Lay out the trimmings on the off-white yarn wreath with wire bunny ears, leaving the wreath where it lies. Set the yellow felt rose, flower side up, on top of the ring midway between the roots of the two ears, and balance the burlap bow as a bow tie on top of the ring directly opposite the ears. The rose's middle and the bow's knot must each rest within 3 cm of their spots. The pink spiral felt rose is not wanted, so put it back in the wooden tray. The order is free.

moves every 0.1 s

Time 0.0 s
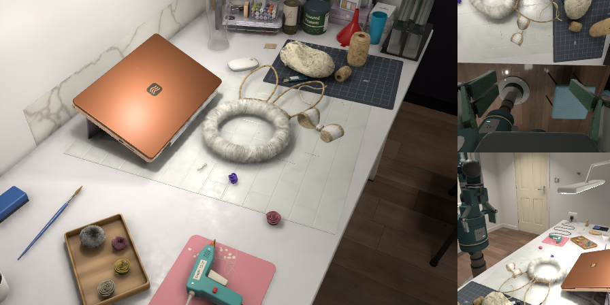C543 R603635493500600500547500588164e675474382

R500500500500500500496
R494502496500501500500
R486504490500504500489
R474507482500507500500
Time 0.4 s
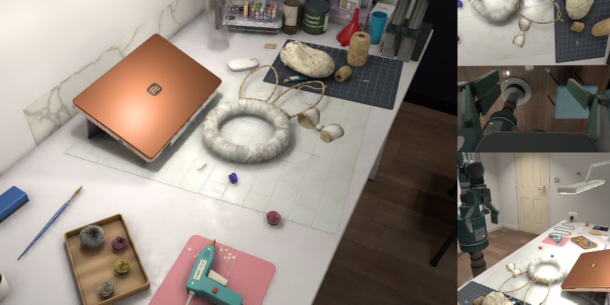C543 R599636490500600500551500586153e674474382

R464509475500510500489
R456511469500511500500
R453512467499512501492
R452513466499513501500
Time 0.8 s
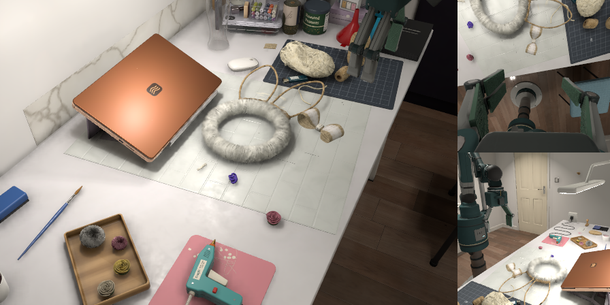C543 R579641477501600501566499575137e667475382

R452513466499513501492
R452512466499512502500
R452512467499512502492
R452513466498513502500
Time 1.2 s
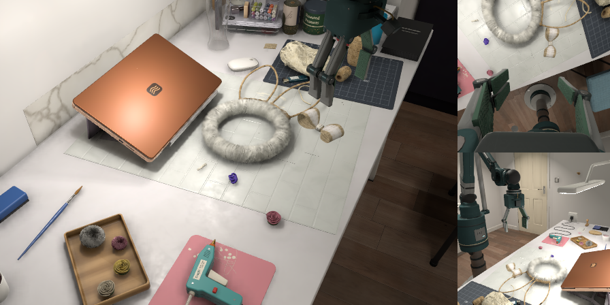C543 R560646464501600501578498563120e656478382

R452513466498513502493
R452512467499513502500
R451513467499512502492
R452513467499512502500
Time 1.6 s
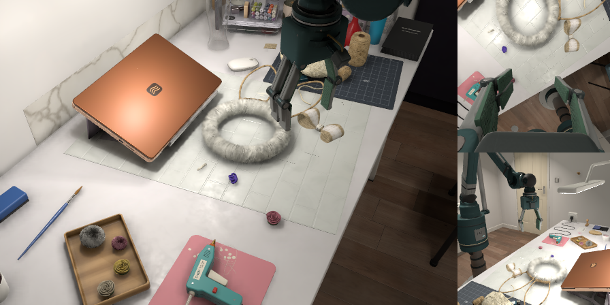C543 R536653447501600501590498544105e643482381

R452513466498513502492
R452512466498513502500
R452513467499513501492
R451513466499513501500
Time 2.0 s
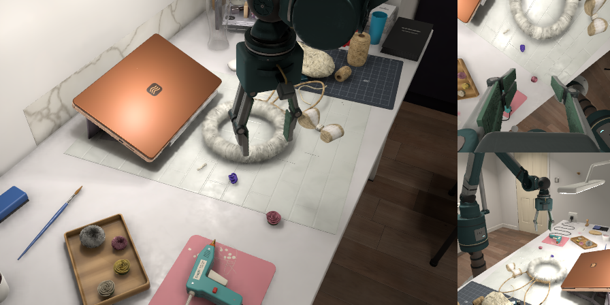C543 R515658431502600501597498524088e629489379

R451513467499512502492
R452512467499512502500
R451512467499513502493
R451513467499513502500
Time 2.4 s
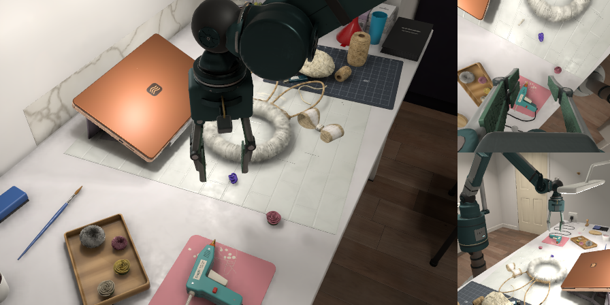C543 R493664417502600501600498504073e615497376

R452513467499513502492
R451513467499513502500
R451513466499513502492
R451513466500513502500
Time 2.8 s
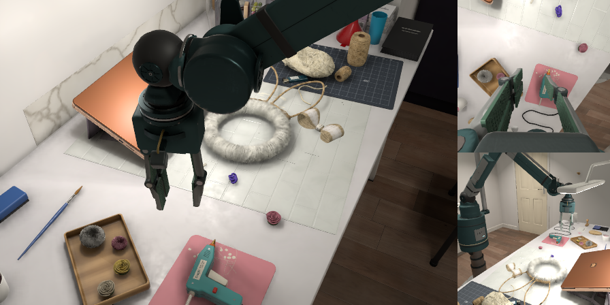C543 R474669403502600500599498487056e600507371

R451513467500512502492
R451513467499512502500
R452513467499513503497
R460521472500511503500
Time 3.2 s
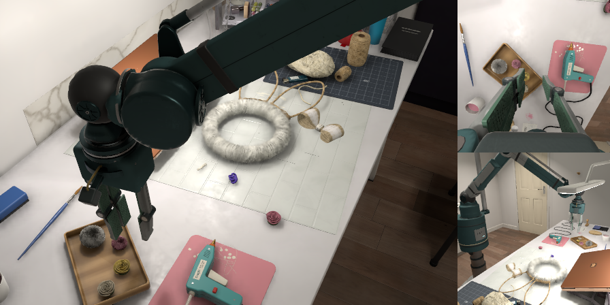C543 R451676387502600500594498465045e587520365

R471532481500507502500
R484533491499504502500
R494524497
R500513500
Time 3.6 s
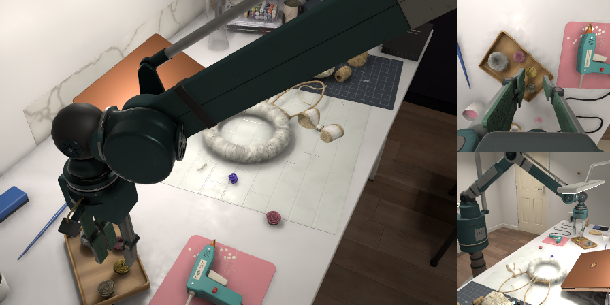C543 R445687383501600500592499461045e578531363

R500507501
hold
hold
hold
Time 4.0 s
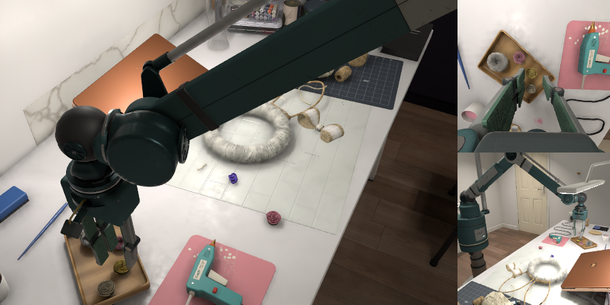C543 R445689383500600500592500461045e578531364

R498507500
R495515500
R495519500
R498518500
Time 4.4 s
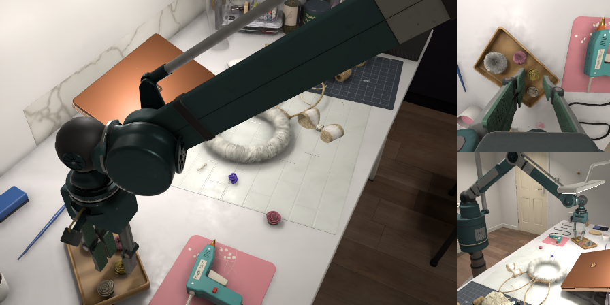C543 R443695383500600500592500461045e575535364

R499517500
R500514500
R500507500
hold
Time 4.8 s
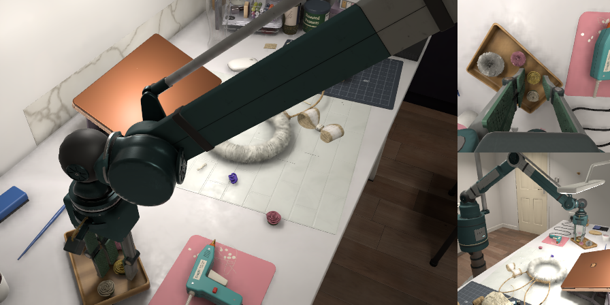C543 R443700383500600500592500461045e573538364

R500500500500500500480
hold
hold
hold
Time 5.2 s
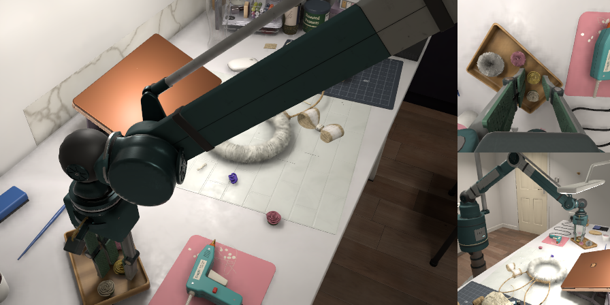C543 R443700383500600500592500461043e573538364

hold
hold
hold
hold
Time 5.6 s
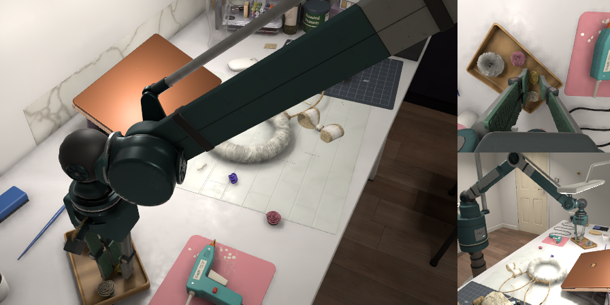C543 R443700383500600500592500461026e573538364

hold
hold
R500490500
R500477501
R502463503500499500500
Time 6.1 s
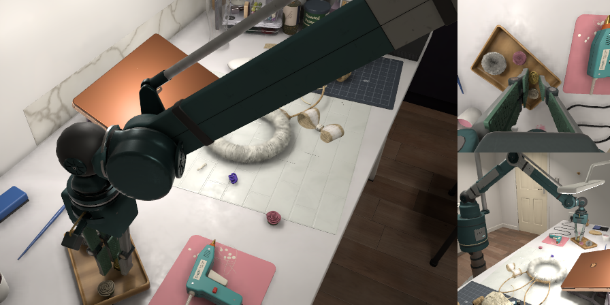C543 R443697383500600500592500461026e575536364

R506457508500497501500
R515462522500493501500
R523474536500489500500
R528487545500486500500
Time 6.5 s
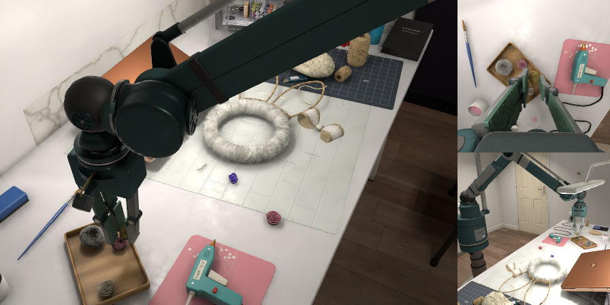C543 R448681390499600500595501468026e584524368

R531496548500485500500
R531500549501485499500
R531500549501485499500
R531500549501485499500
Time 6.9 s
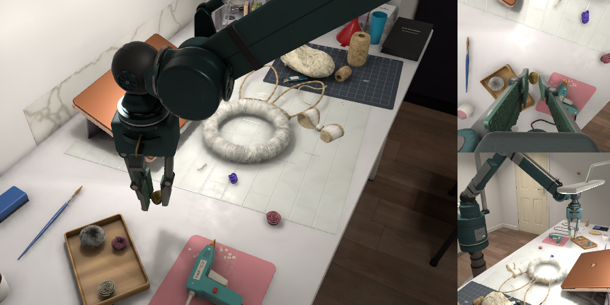C543 R461678411499600500600501491026e591518377

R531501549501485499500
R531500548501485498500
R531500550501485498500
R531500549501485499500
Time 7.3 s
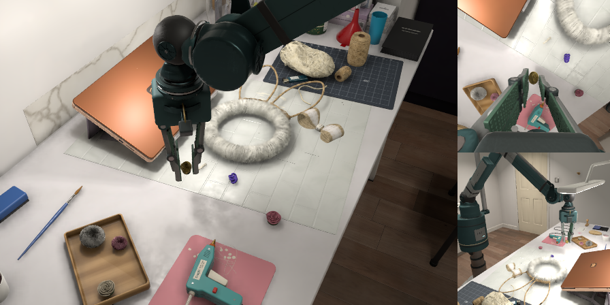C543 R477678436499600499598501518026e598515387

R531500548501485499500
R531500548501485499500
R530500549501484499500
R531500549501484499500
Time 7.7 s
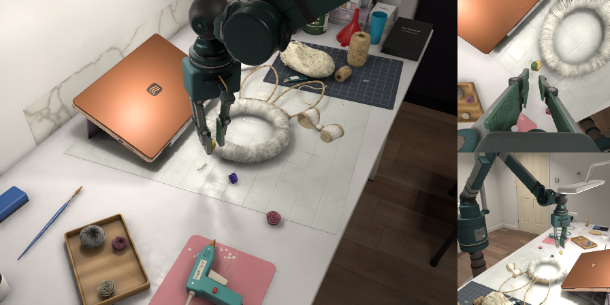C543 R491678457499600499591502541025e604513397

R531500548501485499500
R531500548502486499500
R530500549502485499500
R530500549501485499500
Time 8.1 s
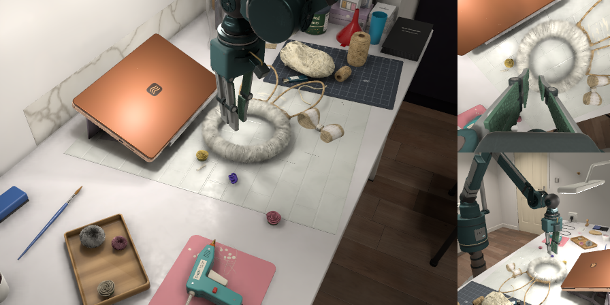C543 R504678479499600499579501561025e611512407

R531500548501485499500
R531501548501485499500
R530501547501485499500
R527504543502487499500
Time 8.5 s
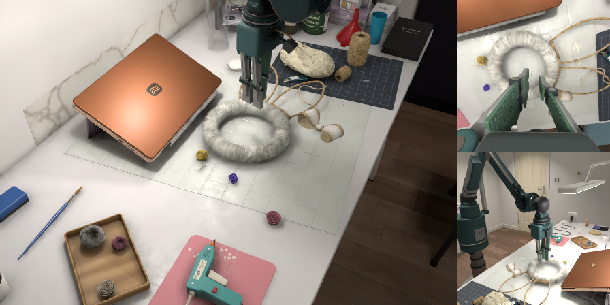C543 R518679500499600499562502578025e617514417

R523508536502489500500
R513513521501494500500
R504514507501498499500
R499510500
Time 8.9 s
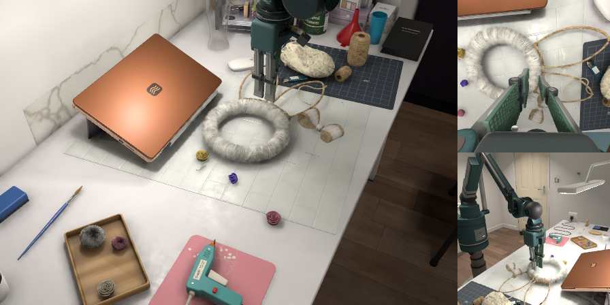C543 R525684510499600499553501585025e618517423

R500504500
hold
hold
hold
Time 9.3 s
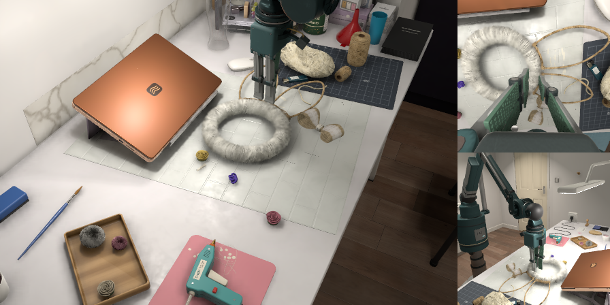C543 R525685511500600500553500585025e617518423

hold
R494500493500496500503
R486500485500491500508
R476500476501486500500
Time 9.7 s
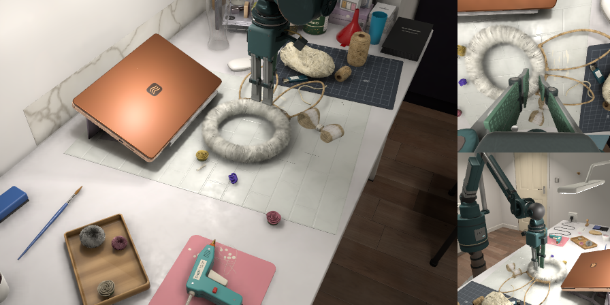C543 R522685507500600500547500588025e616518421

R469501470500481500514
R465501464500478500500
R463500462500476500506
R461500460500475500500
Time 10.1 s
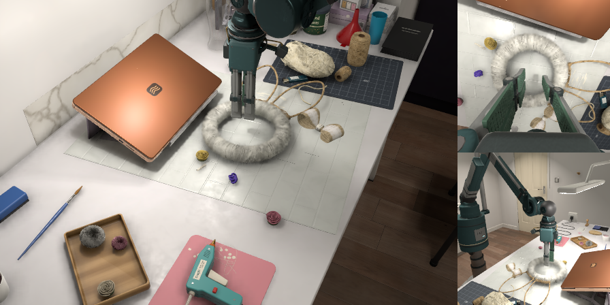C543 R507685492500600501516499599045e609519414

R461501461500476500506
R461500461499476501500
R462500462499476501504
R467505466499479501500
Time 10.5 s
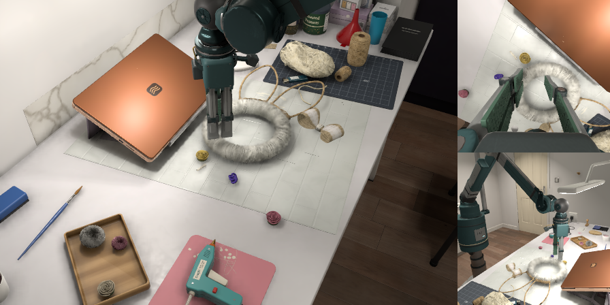C543 R489685475501600501479499598055e600522406

R473509472499483501500
R484512485499491501500
R494513495500497501500
R500509501
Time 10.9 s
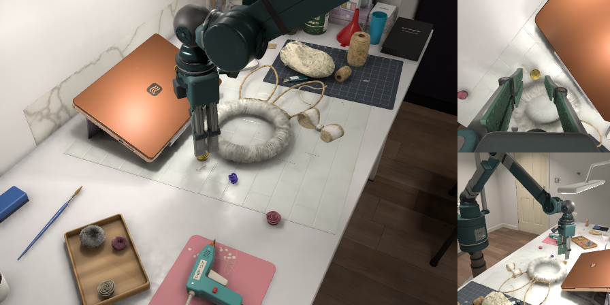C543 R482690467501600501462499593055e595526403

R500504500
R501501500
hold
hold
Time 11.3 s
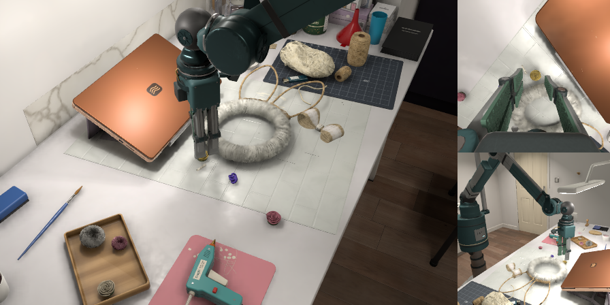C543 R482691467500600501463499593055e595526404

hold
R499507503499500500500
R499513505
R499517504
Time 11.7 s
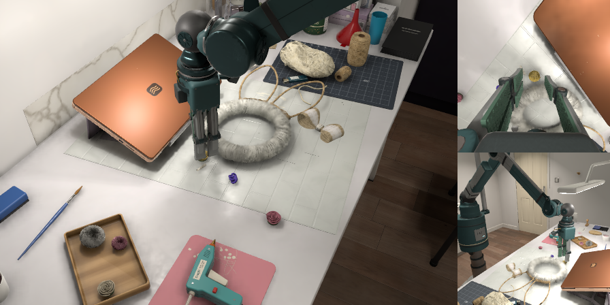C543 R481694468500600500463500593055e594529405

R500515501
R500515501
R500512500
R500507500
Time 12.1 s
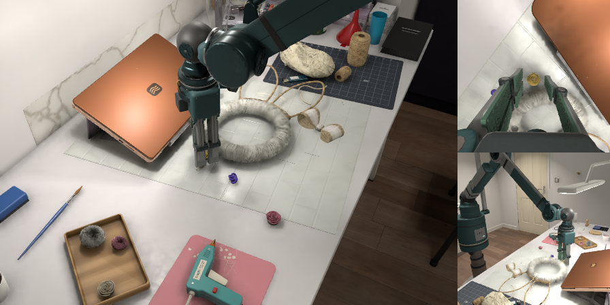C543 R481700468500600500463500593055e591532406

hold
R500500500500500500469
R500500500
hold
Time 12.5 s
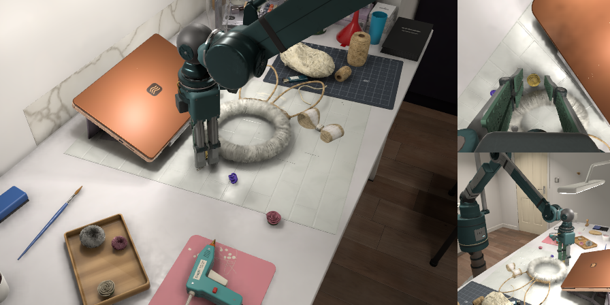C543 R481701468500600500463500593054e591533407

hold
hold
hold
hold
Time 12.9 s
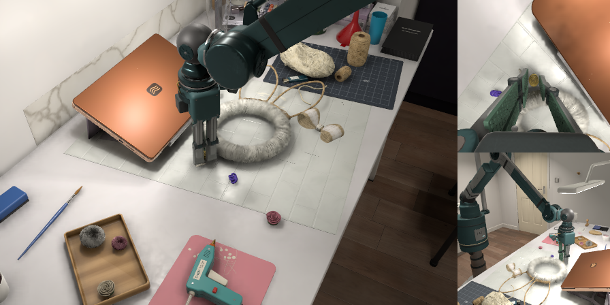C543 R481701468500600500463500593026e591533407

hold
hold
hold
hold
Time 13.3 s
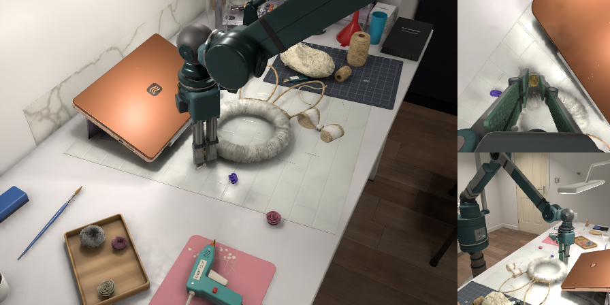C543 R481701468500600500463500593025e591533407

R500490500
R501478501
R503464502500502500500
R506458507500505500500
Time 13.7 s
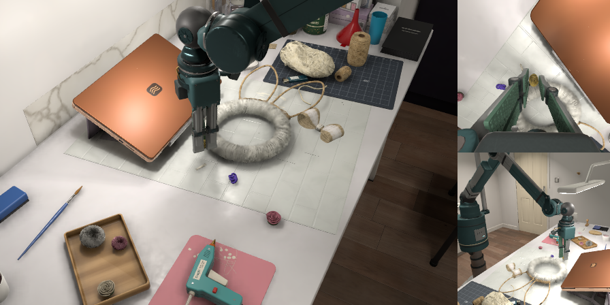C543 R482689469500600500465500594025e595528405

R518462518500512500500
R529474530500519501500
R536487537500523501500
R540496541500525500500
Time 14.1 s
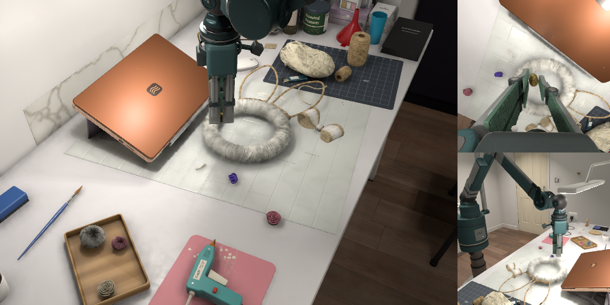C543 R493679480499600500489500599025e605519408

R540500542500526499500
R540500541500526499500
R540500541500526499500
R539501540500525499500
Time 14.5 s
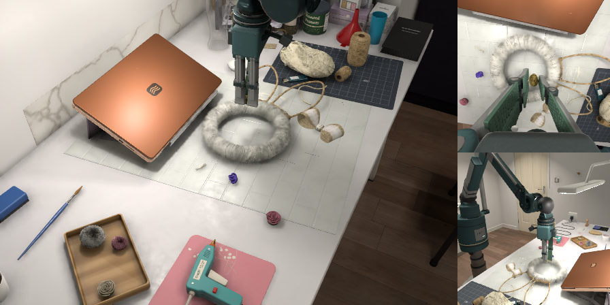C543 R513679501499600499534501594025e613517416

R536503536501523499500
R530507530501519499500
R517511518501511499500
R505514507
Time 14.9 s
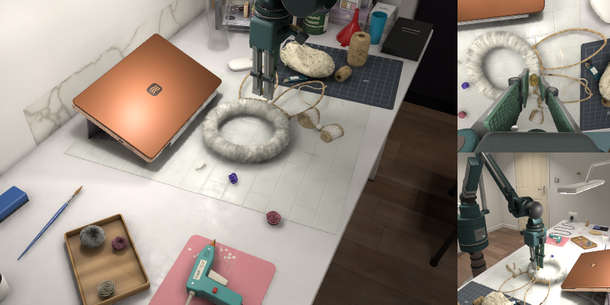C543 R524683512499600499555502583025e618517423

R500510500
R500504500
hold
R500501500
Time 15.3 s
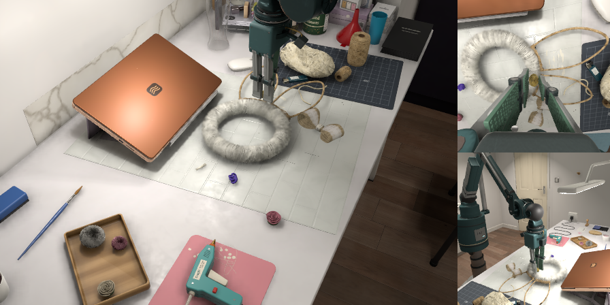C543 R524685512499600500555500584025e617519424

hold
R500500500
R500501500
R500507500
R501512500500500499500
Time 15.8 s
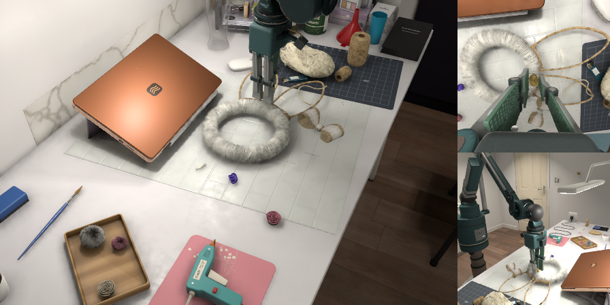C543 R524686512500600500555500584025e617520424

R501513499
R500510499
R500505500
hold
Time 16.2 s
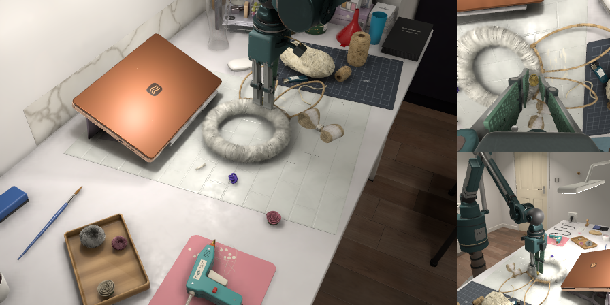C543 R524691512500600500555500584025e615522425

hold
hold
R500500500500500500527
hold
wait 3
